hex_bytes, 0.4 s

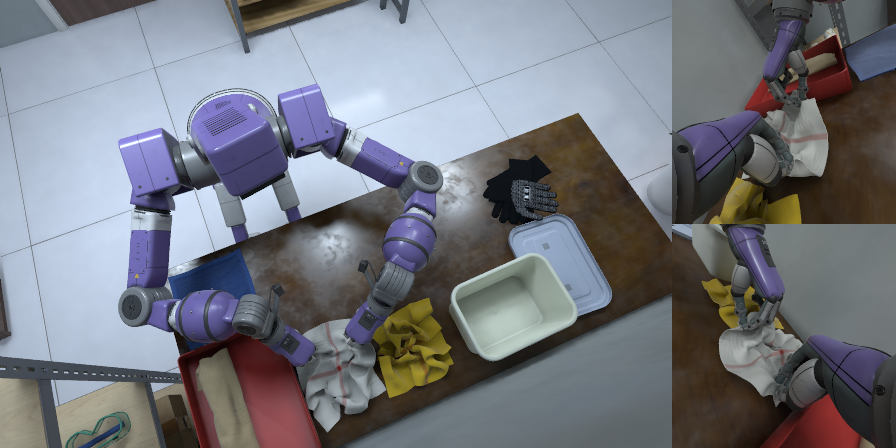R -84 1137 93, 4 100 -3, 81 -5 -58, 0, tips 16 41 122, 23 56 125, 6 56 124, -10 43 56. L 50 1141 139, -2 100 -4, 59 5 81, 0, tips 16 -44 121, 22 -54 123, 5 -55 124, -10 -43 56. Base. Camera 1200, 0 94 35, 100 0 0

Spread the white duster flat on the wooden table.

8058157307BB8117D4FFF8008008008008008008008008008008008007C683271F83C7FD7CDFF9800800800800800800800800800800800800800800800
